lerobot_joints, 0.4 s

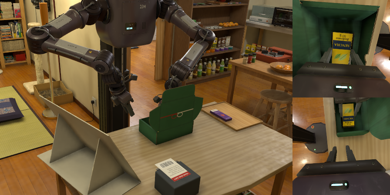R joints 45 67 -68 115 -61 -4 38, 379 -184 891, 1 43 -90, 100 -2 0, 30. L joints 64 16 -98 79 -63 -17 56, 429 -9 795, -1 -14 -99, -100 5 0, 59. Torso joints 799. Base. Camera 1417 -823 1494, -75 53 -40, 56 83 3
{"right_j1.pos": 44.8, "right_j2.pos": 67.3, "right_j3.pos": -67.6, "right_j4.pos": 114.6, "right_j5.pos": -61.0, "right_j6.pos": -3.7, "right_j7.pos": 38.3, "right_grip.pos": 27, "left_j1.pos": 64.5, "left_j2.pos": 15.6, "left_j3.pos": -98.1, "left_j4.pos": 79.4, "left_j5.pos": -63.0, "left_j6.pos": -17.0, "left_j7.pos": 56.4, "left_grip.pos": 54, "t1.pos": 798.5, "forward.pos": 0.0, "left.pos": 0.0, "turn_left.pos": 0.0}

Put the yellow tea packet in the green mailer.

{"right_j1.pos": 44.8, "right_j2.pos": 67.3, "right_j3.pos": -67.6, "right_j4.pos": 114.5, "right_j5.pos": -61.0, "right_j6.pos": -3.7, "right_j7.pos": 38.3, "right_grip.pos": 27, "left_j1.pos": 64.6, "left_j2.pos": 15.9, "left_j3.pos": -98.1, "left_j4.pos": 79.3, "left_j5.pos": -63.0, "left_j6.pos": -16.8, "left_j7.pos": 56.1, "left_grip.pos": 51, "t1.pos": 798.5, "forward.pos": 0.0, "left.pos": 0.0, "turn_left.pos": 0.0}
